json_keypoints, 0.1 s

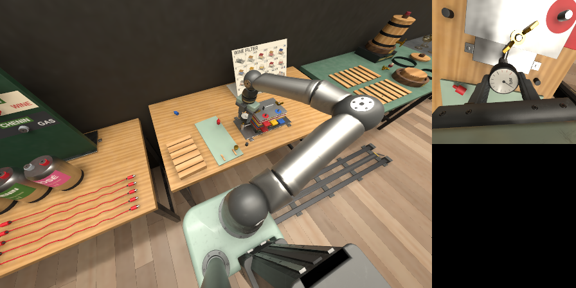R 441 -249 102, -1 0 -100, -94 -34 0, 48. Base. Camera -3 121 677, 51 -23 -83, -41 -91 0
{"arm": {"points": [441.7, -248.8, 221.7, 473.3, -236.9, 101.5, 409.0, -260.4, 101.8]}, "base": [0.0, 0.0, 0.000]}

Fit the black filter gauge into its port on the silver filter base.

{"arm": {"points": [441.7, -248.8, 208.7, 468.4, -239.0, 88.5, 413.8, -258.4, 88.8]}, "base": [0.0, 0.1, 0.000]}
